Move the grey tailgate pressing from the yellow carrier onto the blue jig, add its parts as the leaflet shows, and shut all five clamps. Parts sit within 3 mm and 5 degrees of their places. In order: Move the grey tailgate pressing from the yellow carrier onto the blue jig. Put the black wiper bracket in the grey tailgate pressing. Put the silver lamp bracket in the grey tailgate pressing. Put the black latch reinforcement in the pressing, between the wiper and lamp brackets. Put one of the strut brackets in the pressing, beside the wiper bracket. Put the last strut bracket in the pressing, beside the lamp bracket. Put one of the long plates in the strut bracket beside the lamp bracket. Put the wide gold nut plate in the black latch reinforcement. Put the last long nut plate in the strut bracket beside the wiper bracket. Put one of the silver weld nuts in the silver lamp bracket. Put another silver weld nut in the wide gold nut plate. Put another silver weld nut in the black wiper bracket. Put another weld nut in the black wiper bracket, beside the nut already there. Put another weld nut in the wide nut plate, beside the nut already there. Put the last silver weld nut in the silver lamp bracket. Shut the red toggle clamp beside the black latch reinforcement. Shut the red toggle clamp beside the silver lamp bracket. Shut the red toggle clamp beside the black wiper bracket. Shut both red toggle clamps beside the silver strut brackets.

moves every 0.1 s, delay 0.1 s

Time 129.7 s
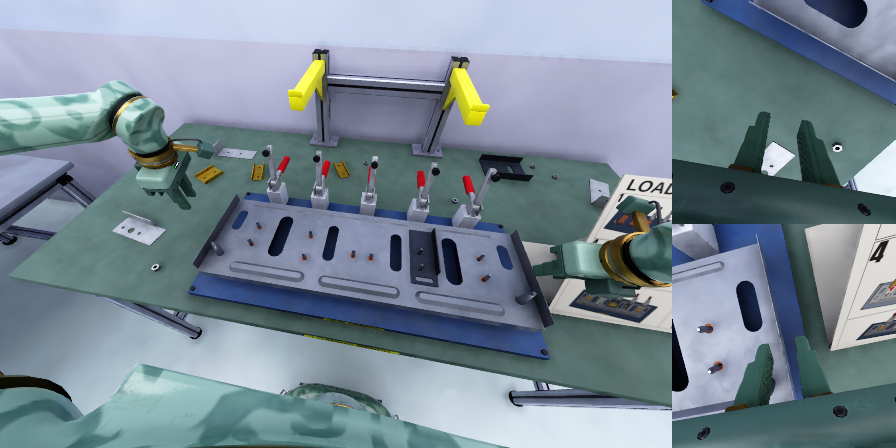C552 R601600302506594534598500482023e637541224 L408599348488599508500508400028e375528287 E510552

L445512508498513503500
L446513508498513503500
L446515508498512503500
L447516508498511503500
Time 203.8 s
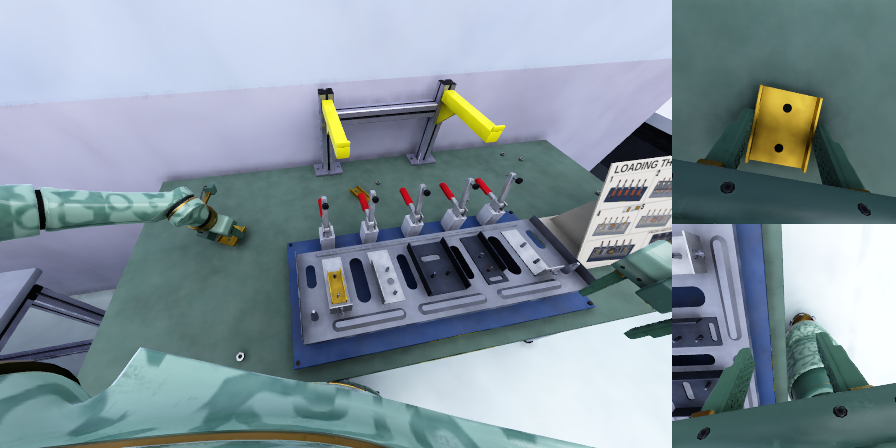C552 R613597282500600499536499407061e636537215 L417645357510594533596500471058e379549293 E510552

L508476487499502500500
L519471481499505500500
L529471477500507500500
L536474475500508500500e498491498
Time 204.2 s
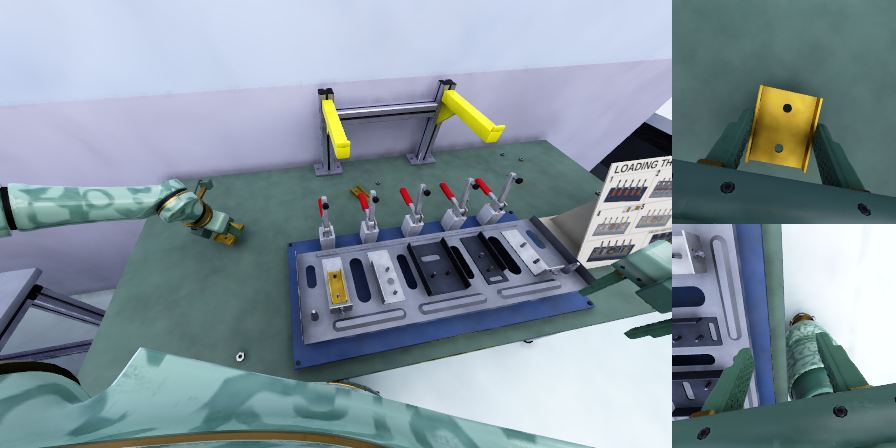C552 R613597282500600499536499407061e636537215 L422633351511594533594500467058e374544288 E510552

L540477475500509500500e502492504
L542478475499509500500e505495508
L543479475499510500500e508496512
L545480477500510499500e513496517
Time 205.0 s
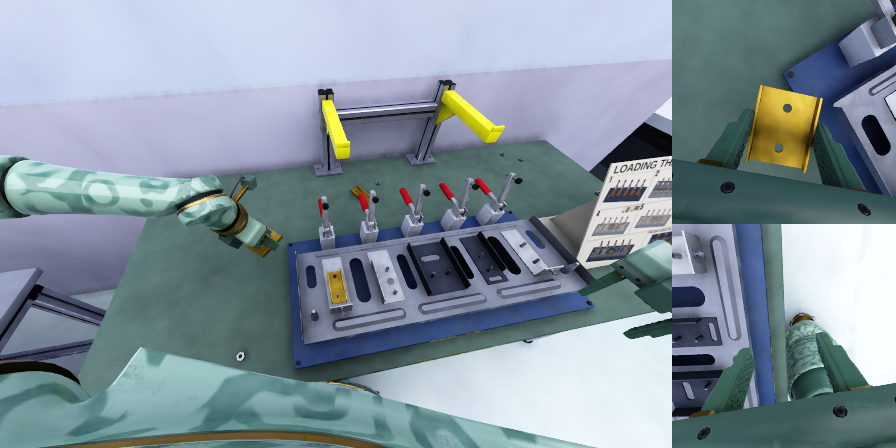C552 R613598282500600499536499407061e636537215 L457617332519594528582500443058e382540299 E510552

L548486480500512499500
L548488481500512500500
L549489482500512499500e542495527
L550490483500512499500e545494525
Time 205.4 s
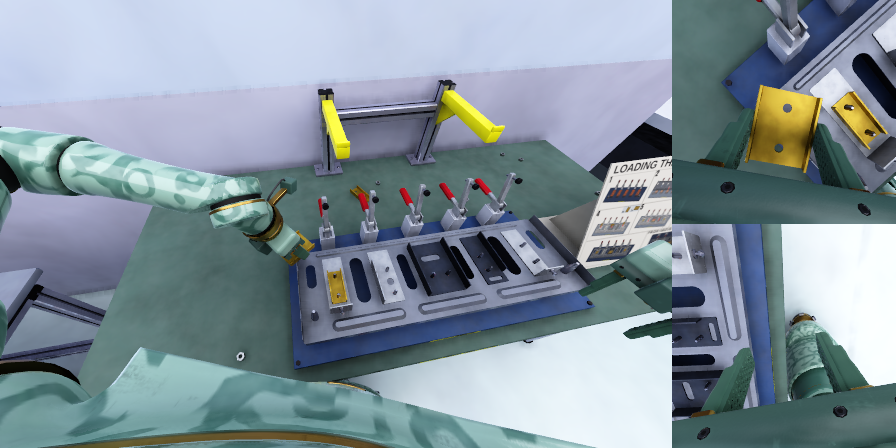C552 R613598282500600499536499407061e636537215 L478611323524594524570500428058e396539311 E510552

L551492485500512499500e547497522
L551494486499512499500e548499518
L551495488499512499500
L551497489500512499500
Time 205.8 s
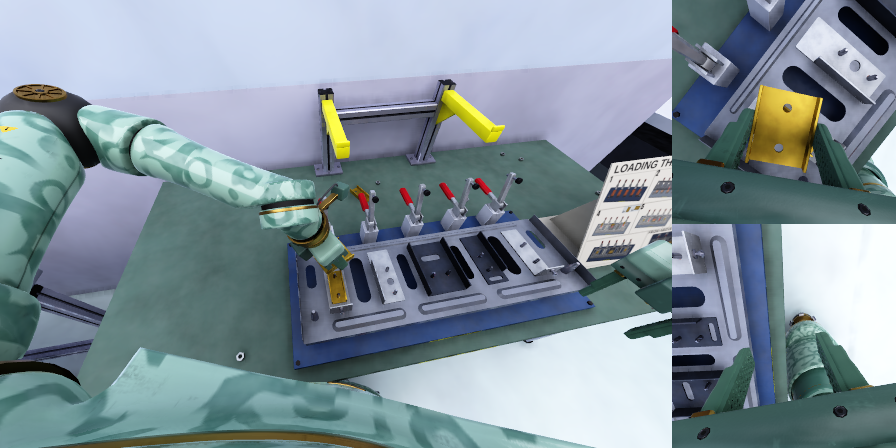C552 R613597282500600499536499407061e636537215 L504607316529594518554499416058e423537322 E510552

L552500491500511499500
L552502493500511499500
L552504496500511499500
L551506498500510499500
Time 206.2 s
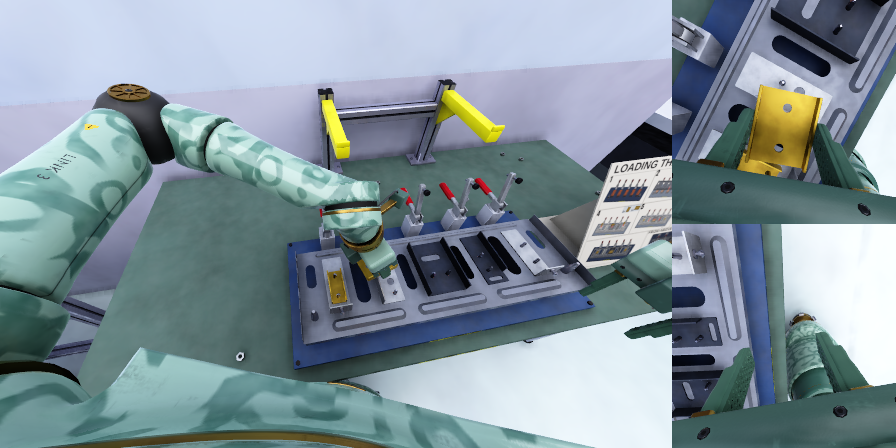C552 R613597282500600499536499407061e636537215 L524608312532594513540499408058e439538324 E510552

L550510500500509499500
L550512502501509499500
L549514505501508499500
L547515507500508499500
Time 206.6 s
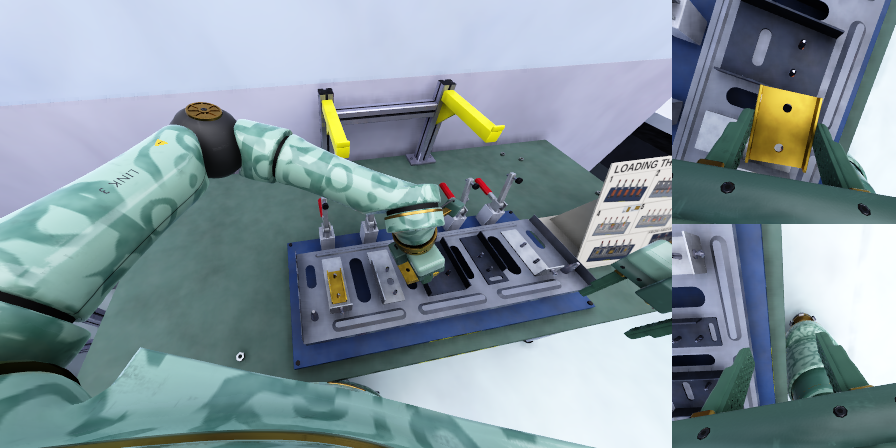C552 R613597282500600499536499407061e636537215 L549613312533594507525499403058e465545320 E510552

L538515507500506499500
L527512507501504498500
L513506505
hold
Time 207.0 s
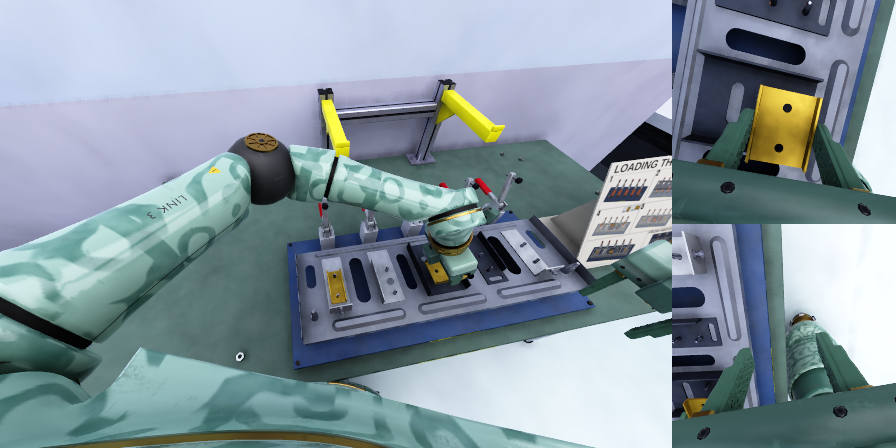C552 R613597282500600499536499407061e636537215 L563619314534594505517499401058e475549315 E510552

hold
hold
hold
hold
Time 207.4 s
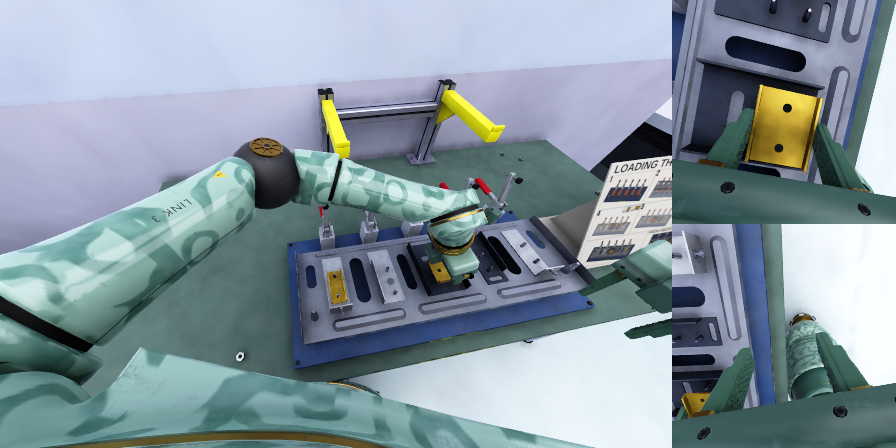C552 R613597282500600499536499407061e636537215 L564619315535593505517499401058e475550314 E510552

L499500501
hold
hold
L500499500
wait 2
L500503502
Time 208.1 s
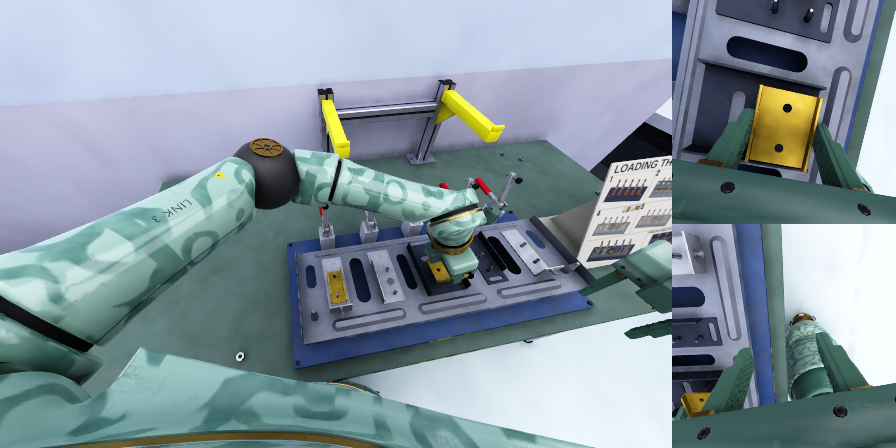C552 R613597282500600499536499407061e636537215 L564619315535593505517499401058e475550314 E510552

L500508503
L500510502
L500510501501500500500
L500509500
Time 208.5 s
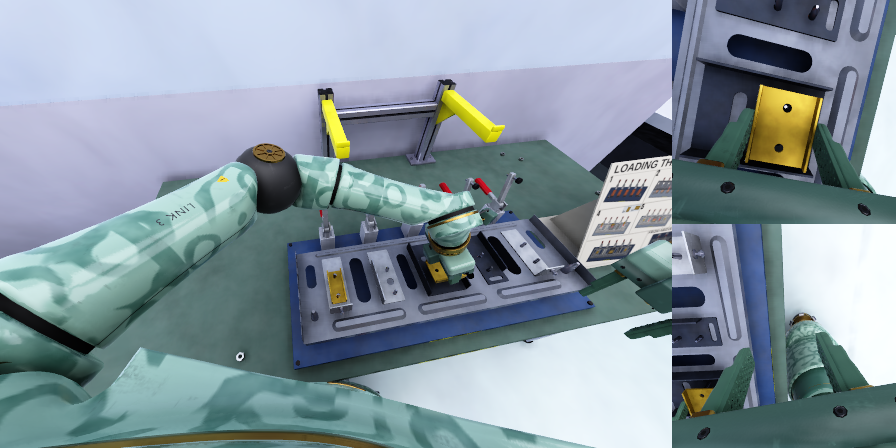C552 R613597282500600499536499407061e636537215 L564622316535594505517499401058e476552314 E510552

L499508500
L499508500
L500508500
L500507500
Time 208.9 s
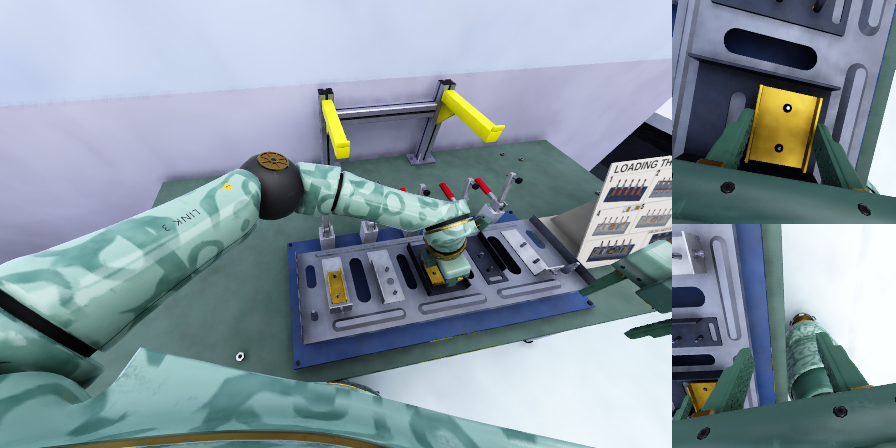C552 R613597282500600499536499407061e636537215 L564627316535594506516500401058e476554313 E510552

L499507500
L499505500
L500502500
L500501500
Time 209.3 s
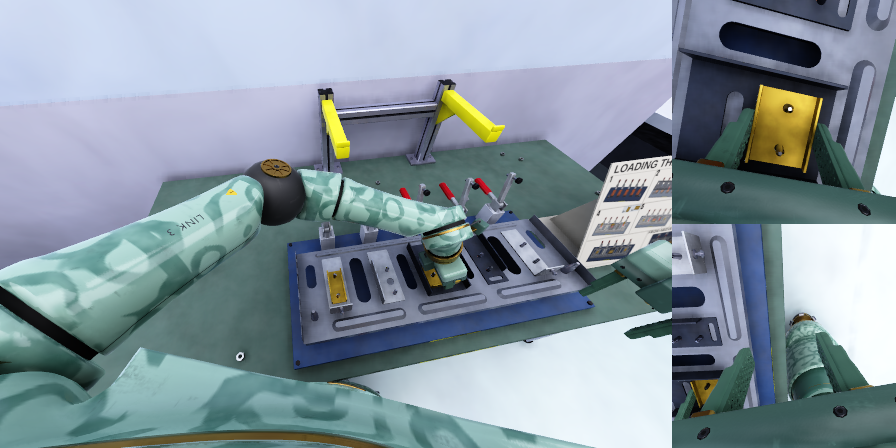C552 R613597282500600499536499407061e636537215 L564630317535594506516500401058e477556312 E510552

hold
hold
L500501500499500500513
hold
L500501499500500499500
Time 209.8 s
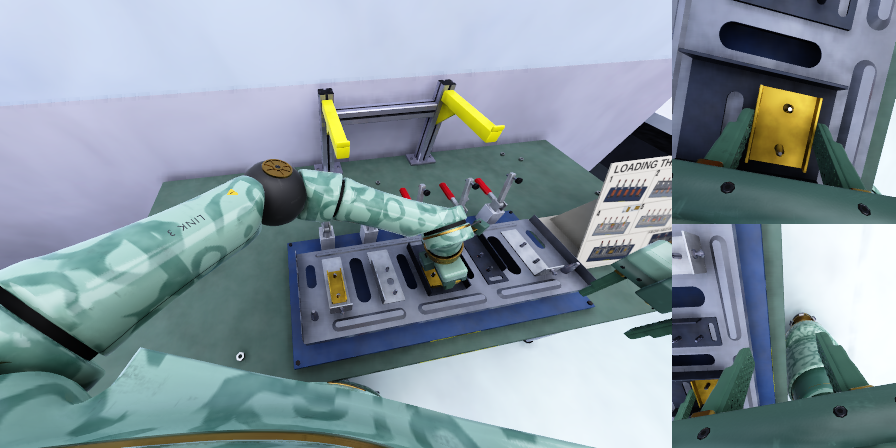C552 R613597282500600499536499407061e636537215 L564630317534594506517500401071e477556312 E510552

hold
L499498499
L497492499
L494484499
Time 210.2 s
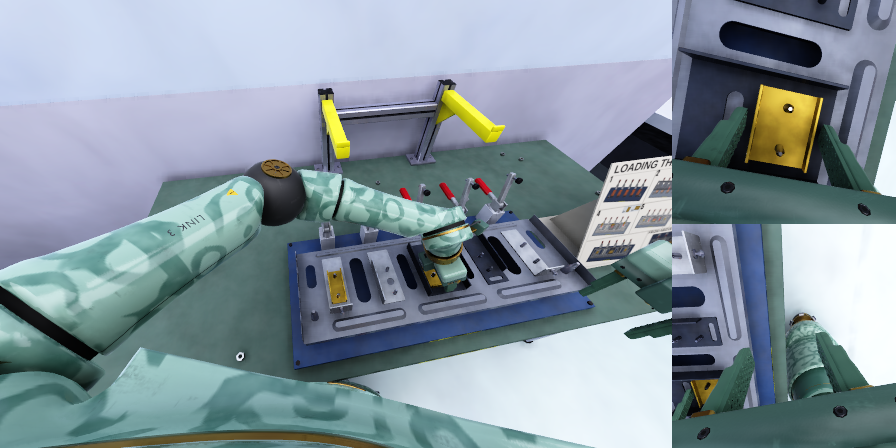C552 R613597282500600499536499407061e636537215 L564630316535594506516500401071e477556312 E510552

L491478498
L490473497
L491470494
L493469488
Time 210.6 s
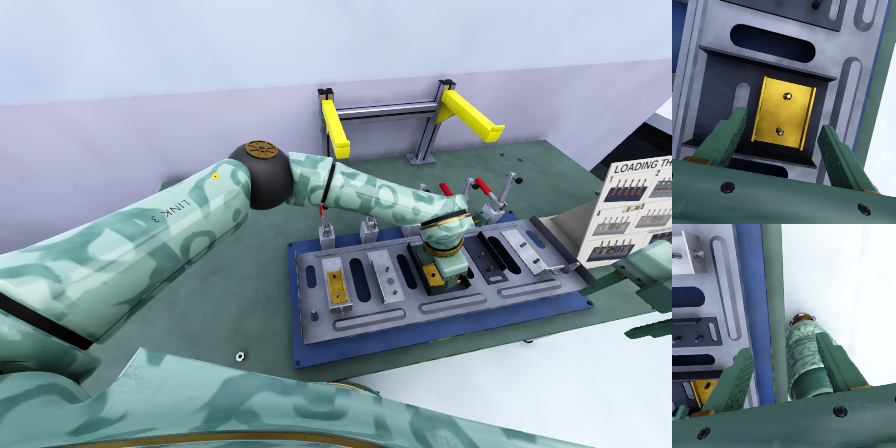C552 R613597282500600499536499407061e636537215 L560619315535593506517500401071e471548317 E510552

L497469480
L499469476
L499468476
L498471480
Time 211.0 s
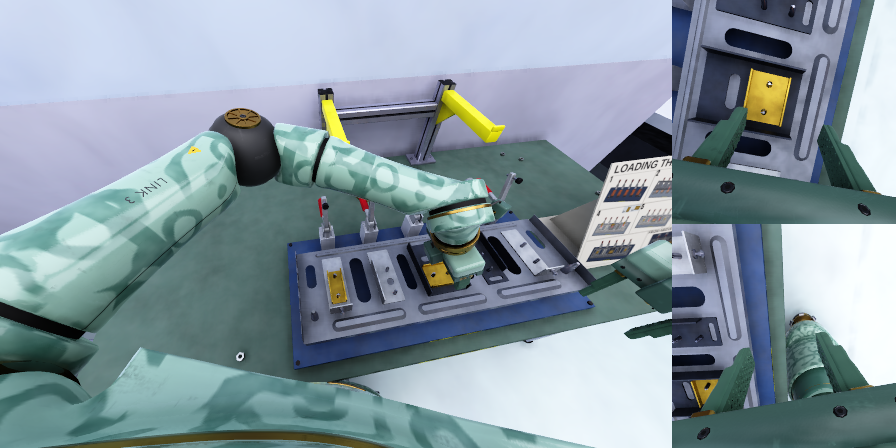C552 R613597282500600499536499407061e636537215 L559607308536593506517500401071e471541318 E510552

L497477484
L498484490
hold
L500498499
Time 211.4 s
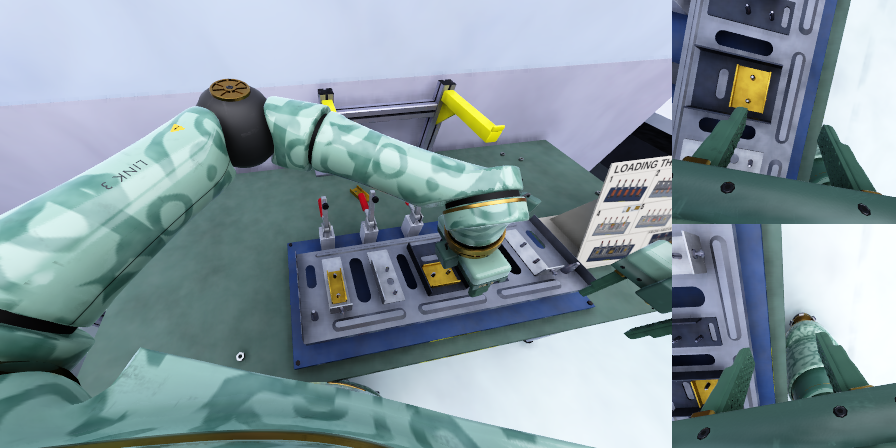C552 R613597282500600499536499407061e636537215 L558597302535593506517500401071e471534318 E510552

hold
hold
hold
L500500499
hold
L500500499
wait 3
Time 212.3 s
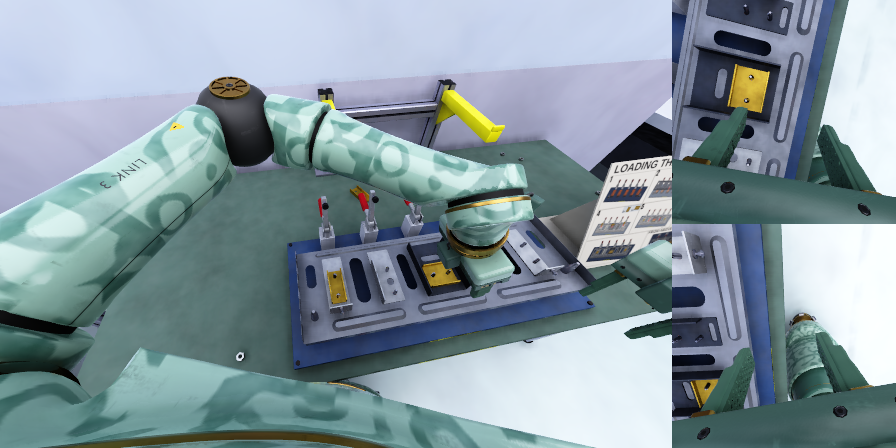C552 R613597282500600499536499407061e636537215 L559596301535593506517500401071e471534317 E510552

B501497500
B504490500
B508484500
B511478500
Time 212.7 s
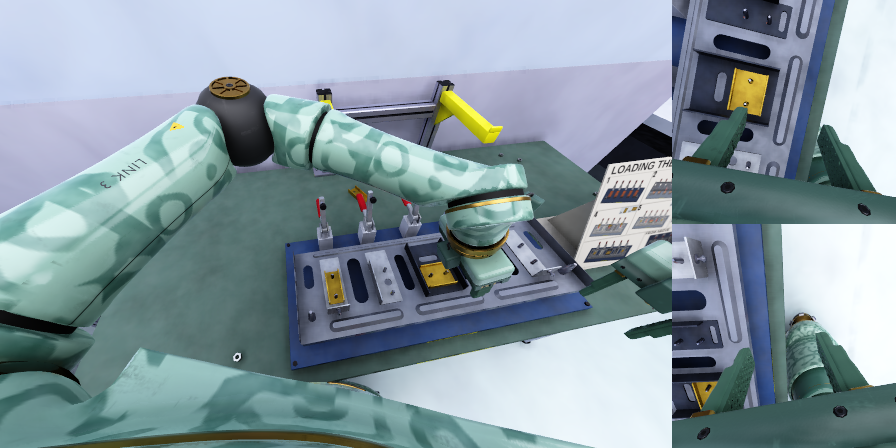C552 R613597282501600499536499407061e636537215 L559596301536593506517500401071e471534317 E510552

B514471500
B517465500
B520460500
B523455500
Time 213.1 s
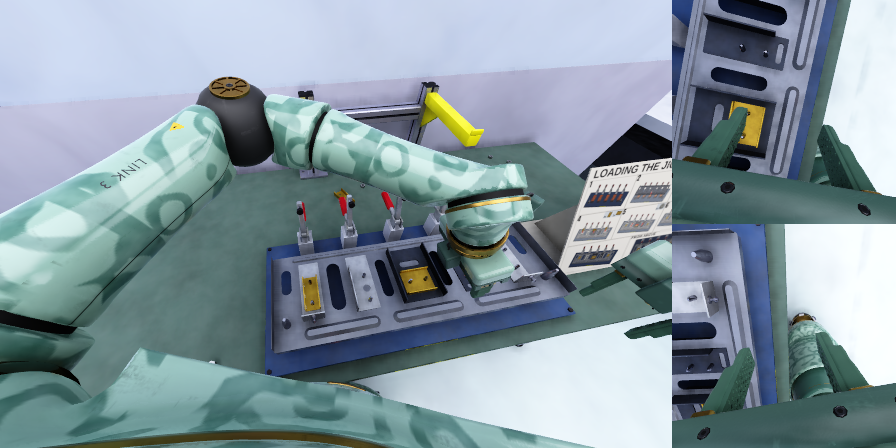C552 R613597282501600499536499407061e634537215 L559596301535593506517500401071e469534317 E510552

B525450500
B526446500
B527444500
B529441500
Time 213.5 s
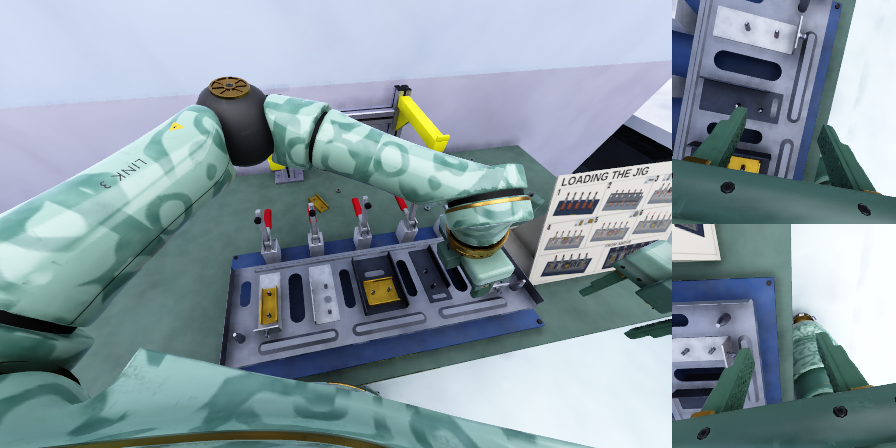C552 R613597282500600499536499407061e636537215 L559596301535593506517500401071e471534318 E510552

B530439501
B530439501
B530439500
B530439500
